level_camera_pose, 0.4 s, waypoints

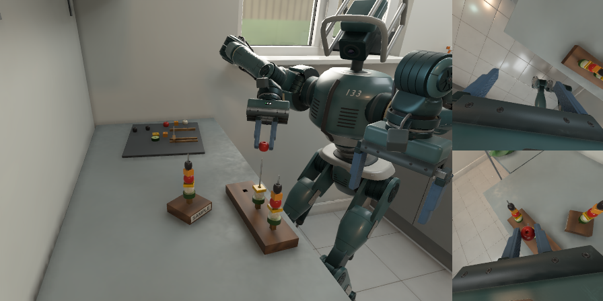R 107 299 687, -13 70 -70, -98 0 19, 27. L 285 276 417, 0 100 0, -59 0 80, 110. Base. Camera 508, 1 42 91, 100 -3 0
R527575422487570430402500519027 L571569354500600500441500580110 B500500500

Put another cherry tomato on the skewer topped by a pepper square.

R525576415487570430402500519025
